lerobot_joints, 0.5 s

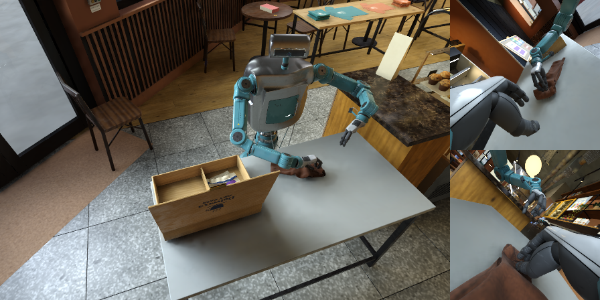R joints 61 25 -62 78 113 -43 -68, 542 22 28, 6 52 -85, 10 84 53, 8, tips 15 36 124, 21 57 127, 4 61 125. L joints 52 62 -38 111 98 -53 -31, 507 208 132, 14 -27 -95, -45 84 -31, 45, tips 15 -17 124, 21 -77 125, 4 -77 125. Torso joints 220. Base. Camera 1339 -750 1162, -68 21 -70, 31 95 -2
{"right_j1.pos": 61.0, "right_j2.pos": 25.1, "right_j3.pos": -62.2, "right_j4.pos": 77.6, "right_j5.pos": 112.5, "right_j6.pos": -43.2, "right_j7.pos": -67.6, "right_grip.pos": 8, "right_thumb_x.pos": 14.6, "right_thumb_y.pos": 36.3, "right_thumb_z.pos": 124.0, "right_index_x.pos": 21.2, "right_index_y.pos": 56.9, "right_index_z.pos": 127.4, "right_middle_x.pos": 4.0, "right_middle_y.pos": 60.7, "right_middle_z.pos": 125.3, "left_j1.pos": 51.9, "left_j2.pos": 62.2, "left_j3.pos": -37.5, "left_j4.pos": 111.5, "left_j5.pos": 97.8, "left_j6.pos": -53.3, "left_j7.pos": -30.8, "left_grip.pos": 47, "left_thumb_x.pos": 15.4, "left_thumb_y.pos": -16.9, "left_thumb_z.pos": 124.4, "left_index_x.pos": 21.1, "left_index_y.pos": -77.1, "left_index_z.pos": 125.2, "left_middle_x.pos": 4.1, "left_middle_y.pos": -76.7, "left_middle_z.pos": 125.3, "t1.pos": 220.1, "forward.pos": 0.0, "left.pos": 0.0, "turn_left.pos": 0.0}

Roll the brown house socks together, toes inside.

{"right_j1.pos": 78.3, "right_j2.pos": 23.6, "right_j3.pos": -78.1, "right_j4.pos": 80.9, "right_j5.pos": 95.6, "right_j6.pos": -48.1, "right_j7.pos": -38.5, "right_grip.pos": 42, "right_thumb_x.pos": 15.4, "right_thumb_y.pos": 16.1, "right_thumb_z.pos": 124.0, "right_index_x.pos": 21.1, "right_index_y.pos": 72.6, "right_index_z.pos": 125.3, "right_middle_x.pos": 4.0, "right_middle_y.pos": 71.1, "right_middle_z.pos": 125.7, "left_j1.pos": 52.0, "left_j2.pos": 62.3, "left_j3.pos": -37.4, "left_j4.pos": 111.6, "left_j5.pos": 97.9, "left_j6.pos": -53.4, "left_j7.pos": -30.6, "left_grip.pos": 47, "left_thumb_x.pos": 15.3, "left_thumb_y.pos": -17.1, "left_thumb_z.pos": 124.4, "left_index_x.pos": 21.2, "left_index_y.pos": -77.4, "left_index_z.pos": 125.4, "left_middle_x.pos": 3.9, "left_middle_y.pos": -76.6, "left_middle_z.pos": 125.0, "t1.pos": 218.9, "forward.pos": 0.0, "left.pos": 0.1, "turn_left.pos": 0.0}
